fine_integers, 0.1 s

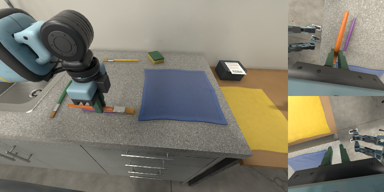R 372 -331 586, 0 1 -100, -100 0 0, 24. L 410 171 534, 0 0 -100, 100 3 0, 14. Base. Head 7 47. Camera 195 10 832, 68 8 -73, 12 -99 0
37165,-33137,58555,-22118,22179,37,2373,41030,17064,53416,21921,22499,-35,1377,0,0,0,1214,8209

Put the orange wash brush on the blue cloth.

37154,-33153,58530,-22118,22176,39,2373,41083,17052,53434,21911,22495,-47,14,181,-53,-34,1212,8238
